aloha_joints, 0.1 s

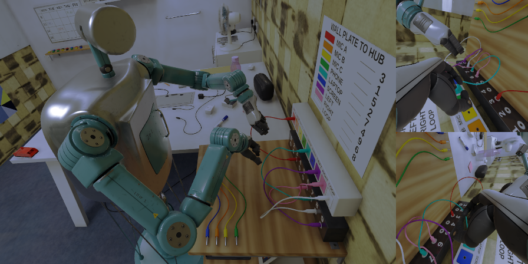R joints 46 24 -51 113 37 -70 -43, 501 -36 183, 64 -9 -76, 0 99 -12, 6, tips 18 32 106, 18 63 108, 7 43 74. L joints 57 34 -53 108 53 -64 -48, 542 90 218, 64 8 -76, 2 99 12, 8, tips 17 -31 107, 18 -64 108, 6 -43 74. Torso joints 355. Base. Camera 415 -630 778, -16 78 -60, 98 8 -15
[0.993, 0.594, -0.924, 1.881, 0.929, -1.117, -0.833, 0.08, 0.017, -0.031, 0.107, 0.018, -0.064, 0.108, 0.006, -0.043, 0.074, 0.809, 0.418, -0.892, 1.964, 0.646, -1.228, -0.747, 0.07, 0.018, 0.032, 0.106, 0.018, 0.063, 0.108, 0.007, 0.043, 0.074, 0.355, 0.000, 0.000, 0.000]

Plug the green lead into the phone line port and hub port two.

[0.972, 0.622, -0.918, 1.926, 0.916, -1.120, -0.809, 0.08, 0.017, -0.031, 0.107, 0.017, -0.063, 0.108, 0.006, -0.043, 0.074, 0.793, 0.430, -0.886, 1.996, 0.613, -1.247, -0.708, 0.07, 0.018, 0.032, 0.106, 0.018, 0.063, 0.108, 0.007, 0.043, 0.074, 0.355, 0.000, 0.000, 0.000]
